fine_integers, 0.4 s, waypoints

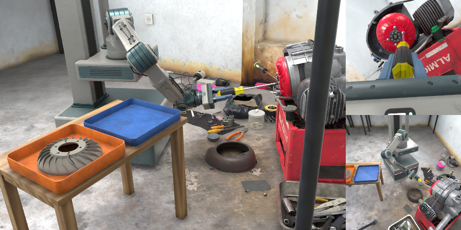R 573 -65 352, 97 13 18, 21 -83 -52, 31. Base. Camera 746 -1589 952, -25 87 -42, 97 25 -6
57250,-6497,35158,-16923,3677,-19597,3078,0,0,0

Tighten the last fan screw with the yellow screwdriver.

57290,-6321,35402,-15671,5217,-17996,2106,1,0,-4
